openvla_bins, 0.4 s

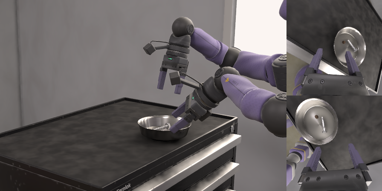R 76 -23 1341, -22 97 6, -60 -19 78, 68. L 85 65 1183, -66 57 48, 14 -54 83, 57. Camera 1359, 2 -97 -22

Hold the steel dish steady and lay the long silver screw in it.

128 128 128 128 128 128 255 148 105 108 128 128 128 255
